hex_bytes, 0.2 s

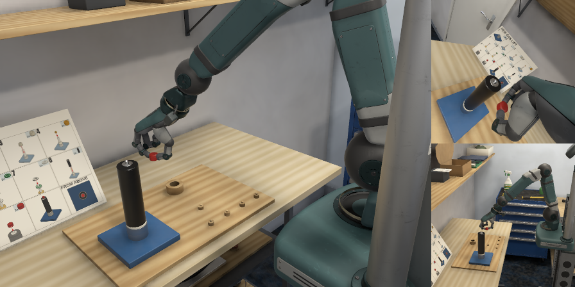R -165 436 853, 0 100 0, -89 0 46, 8, tips 18 31 106, 18 62 108, 6 44 63. Base. Camera 665, -2 43 90, 100 5 0

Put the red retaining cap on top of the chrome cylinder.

92093B70C7FC7FC761FFF800800800800800800800800800800800800
